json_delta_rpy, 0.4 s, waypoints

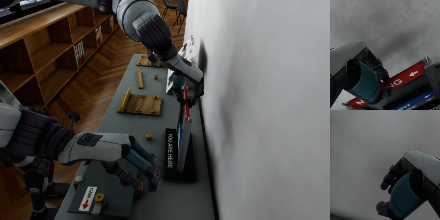R 579 -623 274, 59 -27 -76, 69 -32 65, 29, tips 21 33 153, 30 83 154, 6 83 155. L 755 -314 266, 3 -3 -100, -98 19 -4, 3, tips 22 -46 153, 30 -69 155, 5 -70 154. Base. Camera 554 -896 663, 17 79 -58, 98 -16 7

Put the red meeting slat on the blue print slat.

{"right": {"position": {"x": 0.2, "y": 0.0, "z": 0.5}, "grip": 0.24, "thumb": {"thumb_x": 0.2, "thumb_y": 0.0, "thumb_z": -0.2}, "index": {"index_x": 0.0, "index_y": -0.4, "index_z": 0.0}}, "left": {"position": {"x": 0.3, "y": -0.3, "z": -80.8}, "grip": 0.00, "thumb": {"thumb_x": 1.2, "thumb_y": -12.4, "thumb_z": -4.3}, "index": {"index_x": -0.4, "index_y": 9.4, "index_z": -3.3}, "middle": {"middle_x": 0.4, "middle_y": 4.6, "middle_z": -2.0}}, "base": {"forward": 0.1, "left": 0.0, "turn_left": 0.0}}
